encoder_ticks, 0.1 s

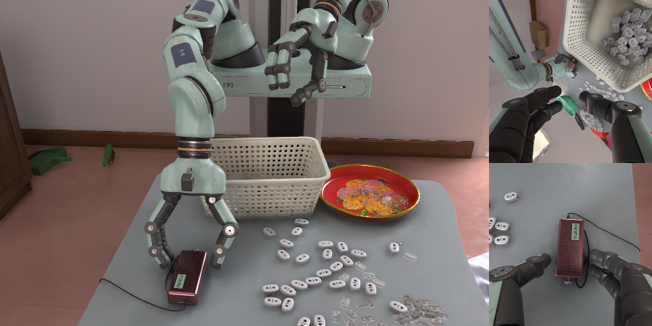R joints 5 88 58 23 112 -75 -49, 922 -154 36, 40 -2 -92, 0 -100 2, 67, tips 0 -46 176, 15 43 178, -15 43 178. L joints -67 50 -69 116 104 40 -144, 695 12 273, 70 -37 -61, -30 62 -72, 30, tips 0 27 177, 15 -25 178, -15 -26 178. Torso joints 353. Camera 1567 12 572, -88 -9 -47, -10 100 -1
2101,3054,2713,2314,3327,1198,1493,67,0,-46,176,15,43,178,-15,43,178,1283,2617,1268,3365,3233,2507,413,30,0,27,177,15,-25,178,-15,-26,178,353

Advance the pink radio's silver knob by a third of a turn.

2117,3017,2710,2377,3333,1174,1535,74,0,-49,176,15,48,178,-15,48,178,1283,2618,1267,3367,3237,2509,408,30,0,26,176,15,-25,178,-15,-26,178,354
